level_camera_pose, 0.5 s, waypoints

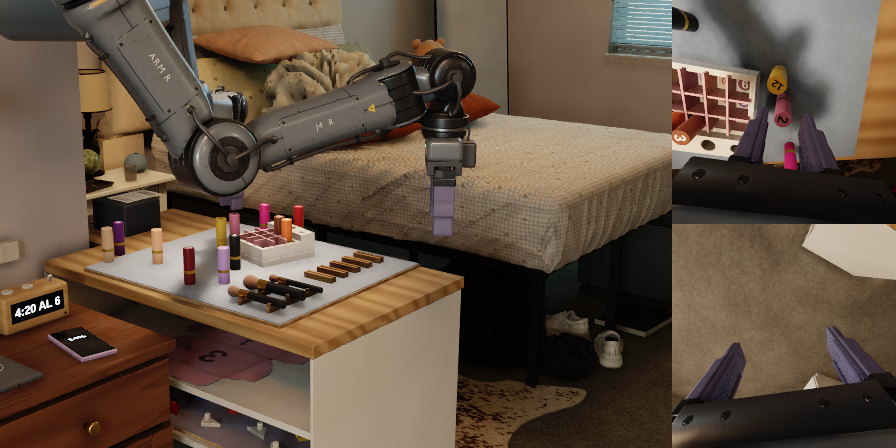R 155 382 1425, 0 100 0, 5 0 100, 94. L -230 548 2171, 0 100 0, -59 0 80, 37. Base. Camera 1460, 0 27 96, 100 0 0
R539596606500600500505500600094 L443637793500600500441500580037 B500500500

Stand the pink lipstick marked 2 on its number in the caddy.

L442646792500600500441500581014
